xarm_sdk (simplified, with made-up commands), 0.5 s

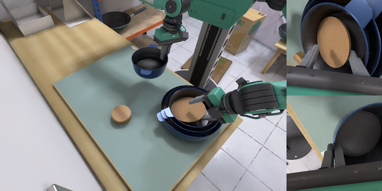R 494 -16 157, 13 -5 -99, 93 -35 14, 4. L 596 223 95, 1 -56 -83, 4 83 -56, 68. Camera 974 273 601, -47 -39 -79, -64 77 0
right.set_servo_cartesian([493.7, -15.9, 156.7, 172.1, -0.1, 69.2])
right.set_gripper_position(29)
left.set_servo_cartesian([595.8, 223.4, 94.6, -145.7, 1.6, 178.6])
left.set_gripper_position(523)

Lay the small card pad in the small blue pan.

right.set_servo_cartesian([513.3, 9.6, 157.4, 172.0, 0.0, 89.8])
right.set_gripper_position(0)
left.set_servo_cartesian([596.4, 224.2, 72.6, -164.9, 0.2, 177.6])
